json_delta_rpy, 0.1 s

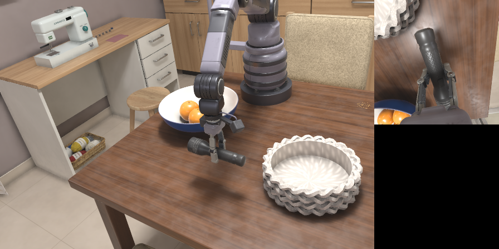R 552 122 119, -1 1 -100, 100 1 -1, 28. Camera 1157 557 678, -64 -56 -52, -58 80 -15

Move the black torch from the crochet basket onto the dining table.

{"arm": {"position": {"x": 9.7, "y": -18.0, "z": -9.3}, "rotation": {"roll": -0.5, "pitch": -0.1, "yaw": -0.5}, "grip": 0.00}}
